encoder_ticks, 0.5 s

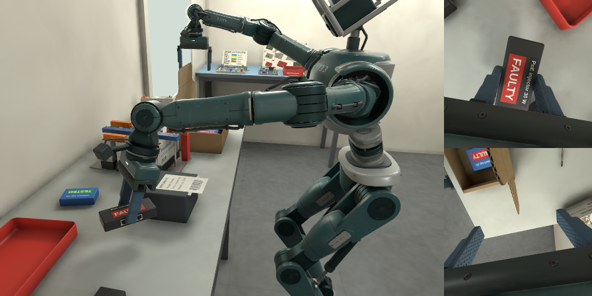R joints 118 21 -109 46 -65 102 -67, 591 -222 262, 0 0 -100, 100 0 0, 110. L joints 106 59 -117 59 -88 69 -141, 564 565 75, 23 20 -95, 64 -77 -1, 47. Torso joints 333. Base. Camera 295 1107 460, 12 -92 -38, -99 -14 2
3387,2282,805,2568,1303,3207,1289,110,3249,2722,717,2715,1051,2832,446,47,333,0,0,2048

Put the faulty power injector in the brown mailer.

3387,2282,805,2569,1303,3207,1289,110,3430,2782,776,2876,1051,3070,368,38,333,0,0,2048
